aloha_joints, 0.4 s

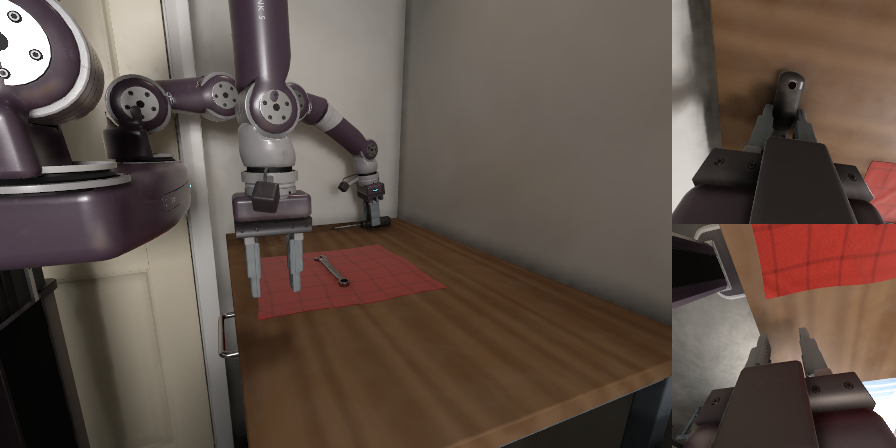R joints -11 11 37 130 0 2 -80, 272 -148 958, -1 0 -100, 100 2 -1, 42. L joints 16 80 -2 44 0 48 -17, 645 355 906, 17 4 -98, -1 -100 -4, 31. Torso joints 792. Base. Camera 227 -560 1141, 30 92 -24, 95 -31 -1
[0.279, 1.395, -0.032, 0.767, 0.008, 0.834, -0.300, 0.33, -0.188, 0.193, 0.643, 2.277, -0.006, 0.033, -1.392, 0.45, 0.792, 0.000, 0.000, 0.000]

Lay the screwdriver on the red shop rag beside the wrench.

[0.254, 1.065, 0.090, 1.126, 0.028, 0.685, -0.380, 0.23, -0.188, 0.193, 0.643, 2.277, -0.008, 0.033, -1.391, 0.45, 0.792, 0.000, 0.000, 0.000]
